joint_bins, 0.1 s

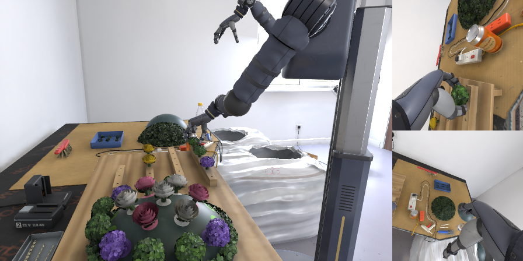R joints 68 77 -28 114 81 -98 30, 456 -393 603, 0 0 -100, 100 0 0, 96, tips 15 -12 123, 21 106 124, 4 106 125, -13 107 122, -28 104 102. L joints 35 -10 -72 64 -15 -87 51, 506 -67 133, 7 46 -88, -99 16 0, 47, tips 15 -15 124, 24 -77 125, 6 -77 125, -10 -40 66, -21 -39 59. Torso joints 838. Base. Camera 71 1004 471, 36 -90 -24, -93 -37 1

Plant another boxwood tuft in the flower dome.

128 128 128 128 128 128 128 255 128 128 128 128 128 128 128 128 128 128 128 128 128 128 128 128 128 128 128 128 128 128 78 128 127 128 128 128 128 128 128 128 128 128 128 128 128 128 128 128 128 128
